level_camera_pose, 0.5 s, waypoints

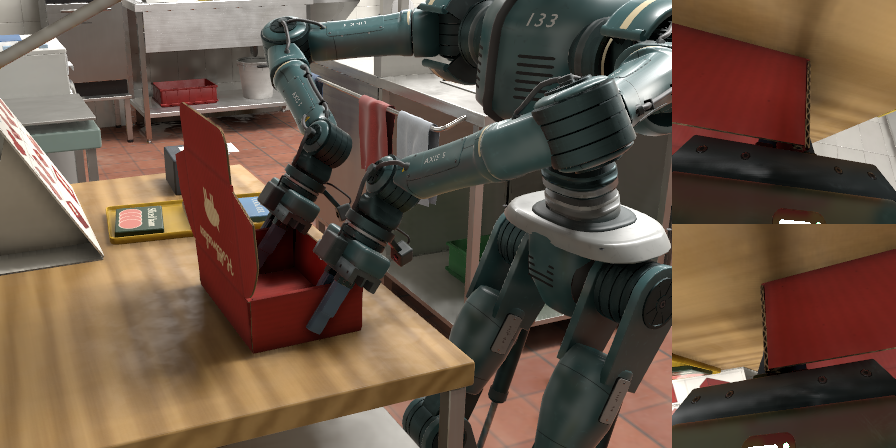R -127 492 1206, -54 81 -24, 42 1 -91, 10. L -32 494 994, -52 82 -24, 42 0 -91, 15. Base. Camera 523, 0 34 94, 100 0 0
R468623552446581476542501409010 L492624498448582476542500409015 B500500500

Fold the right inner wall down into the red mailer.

R469628551448582476542500409026 L492625498448582476541500409026
